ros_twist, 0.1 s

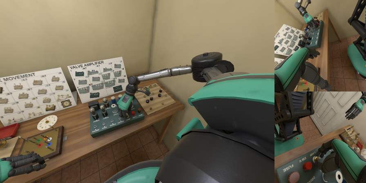R 377 -203 85, 1 0 -100, -31 95 -1, 17, tips 15 31 124, 24 62 125, 6 63 125, -10 41 66, -21 40 59. L 316 242 163, 0 0 -100, -26 97 0, 96, tips 15 12 123, 21 -106 124, 4 -106 125, -13 -107 122, -28 -104 102. Base. Head -37 42. Camera 74 -51 589, 58 -45 -68, -60 -80 1

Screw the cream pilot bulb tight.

right_twist: {linear: {x: 0.000, y: 0.000, z: 0.000}, angular: {x: -0.01, y: 0.01, z: 2.00}}
right_gripper: {position: 0.017}
right_thumb: {thumb_x: 0.000, thumb_y: 0.000, thumb_z: 0.000}
right_index: {index_x: 0.000, index_y: 0.000, index_z: 0.000}
right_middle: {middle_x: 0.000, middle_y: 0.000, middle_z: 0.000}
right_ring: {ring_x: 0.000, ring_y: 0.000, ring_z: 0.000}
right_little: {little_x: 0.000, little_y: 0.000, little_z: 0.000}
left_twist: {linear: {x: 0.000, y: 0.000, z: 0.000}, angular: {x: 0.00, y: 0.00, z: 0.00}}
left_gripper: {position: 0.096}
left_thumb: {thumb_x: 0.000, thumb_y: 0.000, thumb_z: 0.000}
left_index: {index_x: 0.000, index_y: 0.000, index_z: 0.000}
left_middle: {middle_x: 0.000, middle_y: 0.000, middle_z: 0.000}
left_ring: {ring_x: 0.000, ring_y: 0.000, ring_z: 0.000}
left_little: {little_x: 0.000, little_y: 0.000, little_z: 0.000}
cmd_vel: {linear: {x: 0.000, y: 0.000}, angular: {z: 0.00}}
head: {pan: 0.00, tilt: 0.00}
